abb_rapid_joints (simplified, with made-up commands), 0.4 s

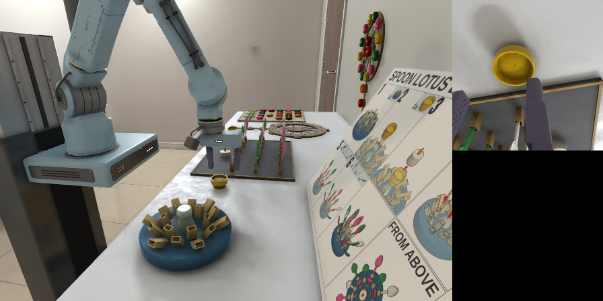R joints 24 37 17 120 -32 30 -86, 491 -85 64, 0 0 -100, -100 1 0, 58. Torso joints 519. Camera 663 -674 315, -21 92 -33, 98 21 -4
MoveAbsJ [24.5,37.4,17.3,119.5,-31.8,30.3,-86.2], v10, fine, tool0;
g_MoveTo 58.0;
Set_torso [519.0];

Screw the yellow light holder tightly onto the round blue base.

MoveAbsJ [24.1,38.4,16.2,120.7,-32.3,27.7,-85.1], v40, fine, tool0;
